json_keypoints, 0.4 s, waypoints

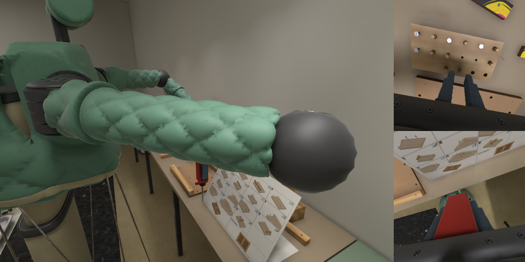R 480 -127 1050, -1 0 -100, 2 -100 0, 42. L 686 277 873, 0 0 -100, 15 -99 0, 20. Base. Camera 250 -824 1515, 27 89 -36, 95 -31 -3
{"right": {"points": [481.1, -127.8, 1169.5, 479.7, -96.5, 1049.7, 481.1, -158.3, 1049.4]}, "left": {"points": [685.5, 276.7, 992.7, 689.0, 257.4, 872.6, 682.9, 297.0, 872.7]}, "base": [0.0, 0.0, 0.000]}

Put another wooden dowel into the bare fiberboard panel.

{"right": {"points": [480.7, -126.3, 1169.5, 479.5, -100.5, 1049.5, 480.7, -152.2, 1049.6]}, "left": {"points": [685.8, 276.4, 965.6, 689.2, 257.1, 845.5, 683.1, 296.6, 845.7]}, "base": [0.0, 0.0, -0.001]}
